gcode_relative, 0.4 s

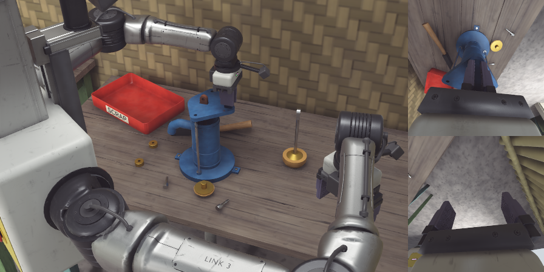R 460 -401 356, 0 0 -100, 0 -100 0, 94. L 601 128 266, 1 -1 -100, -86 -51 0, 10. Base. Camera -156 -812 1083, 46 64 -62, 80 -60 -4

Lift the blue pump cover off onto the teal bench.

T2 G91 G1 X-19.8 Y29.3 Z64.9 A0.0 B0.0 C0.0 S0.0
